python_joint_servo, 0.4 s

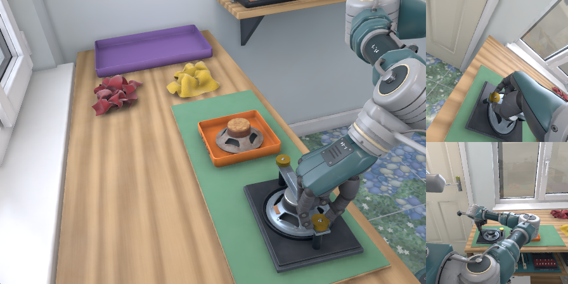R joints 83 28 -86 102 48 -82 77, 587 7 90, 1 0 -100, 100 -2 1, 7, tips 10 33 123, 17 66 125, 6 43 68, -10 40 61, -21 40 55. Torso joints 534. Camera 779 347 521, -8 -80 -59, -98 16 -8
arm.servo_j([1.446, 0.486, -1.501, 1.776, 0.829, -1.435, 1.336])
arm.gripper.move(0.007)
arm.move_thumb(0.010, 0.033, 0.123)
arm.move_index(0.017, 0.066, 0.125)
arm.move_middle(0.006, 0.043, 0.068)
arm.move_ring(-0.010, 0.040, 0.061)
arm.move_little(-0.021, 0.040, 0.055)
torso.move(0.534)

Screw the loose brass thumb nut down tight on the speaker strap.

arm.servo_j([1.442, 0.436, -1.494, 1.753, 0.808, -1.560, 1.485])
arm.gripper.move(0.000)
arm.move_thumb(0.021, 0.057, 0.113)
arm.move_index(0.019, 0.041, 0.115)
arm.move_middle(0.006, 0.043, 0.064)
arm.move_ring(-0.010, 0.041, 0.058)
arm.move_little(-0.021, 0.041, 0.052)
